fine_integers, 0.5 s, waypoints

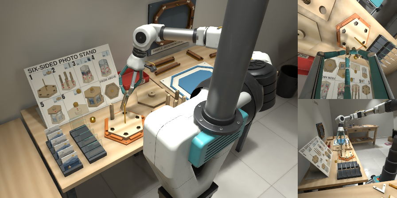R 587 -219 153, 8 27 -96, 3 96 27, 12, tips 0 -12 199, 11 6 200, -11 6 199. Camera -220 324 937, 59 -49 -64, -62 -78 3
58672,-21931,15263,596,30380,4151,1196,0,-1194,19882,1101,635,19964,-1072,641,19867

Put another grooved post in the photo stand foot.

59230,-23124,12427,340,30580,4286,0,0,-536,19696,-8,-133,19479,-172,441,19567
